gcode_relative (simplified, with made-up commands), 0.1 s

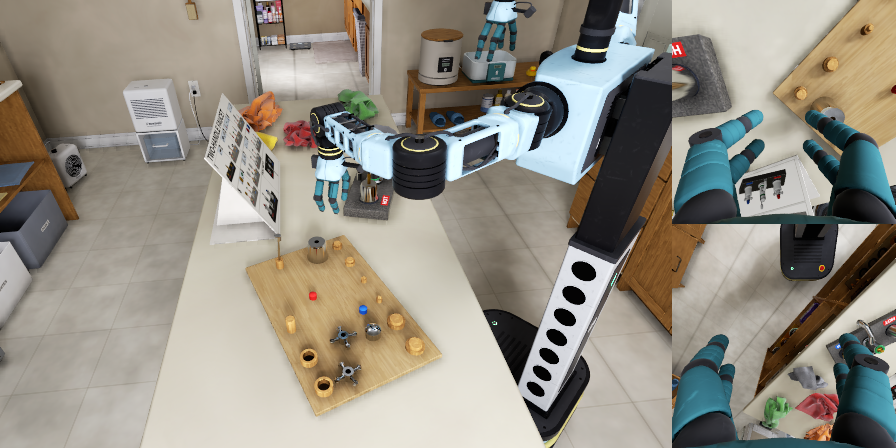R 363 -192 369, 0 0 -100, 0 100 0, 112, tips 19 -66 131, 19 66 131, -19 66 131, -19 -66 131. L 417 435 133, 0 -1 -100, -41 91 -1, 43, tips 19 29 130, 19 -29 131, -19 -30 131, -19 30 131. Base. Camera -259 1073 767, 58 -55 -61, -71 -70 -4

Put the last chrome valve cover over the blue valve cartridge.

T1 G91 G1 X0.1 Y0.3 Z0.0
T2 G91 G1 X-3.9 Y18.9 Z-3.8 A-0.1 B0.0 C0.5 S43.1
